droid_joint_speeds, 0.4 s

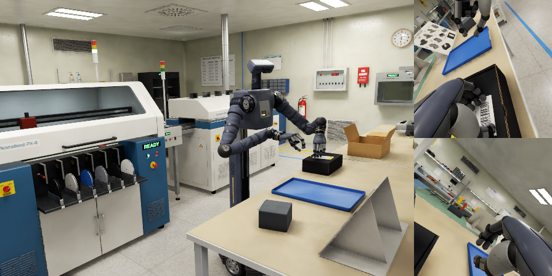R joints 5 40 -42 138 -37 -69 64, 474 -170 1017, 68 -5 -73, 73 -2 68, 16, tips 15 31 124, 24 62 125, 6 62 125, -10 40 66, -22 39 60. L joints 40 27 -48 105 59 -74 -16, 483 27 939, 1 -1 -100, -34 94 -1, 44, tips 16 -19 124, 21 -80 125, 4 -77 124, -12 -73 121, -28 -75 109. Torso joints 762. Base. Camera 1267 -1809 1428, -68 71 -19, 73 68 -3

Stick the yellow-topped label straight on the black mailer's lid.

[0.00, 0.00, 0.00, 0.00, -0.01, -0.01, -0.01, 0.83, 0.000, 0.000, 0.000, 0.000, 0.000, 0.000, 0.000, 0.000, 0.000, 0.000, 0.000, 0.000, 0.000, 0.000, 0.000, 0.00, 0.00, -0.01, 0.01, -0.02, -0.01, 0.01, 1.00, 0.009, -0.109, -0.033, -0.003, 0.062, -0.009, 0.000, 0.040, -0.007, 0.000, 0.000, 0.000, 0.000, 0.000, 0.000, 0.000, 0.000, 0.000, 0.000]
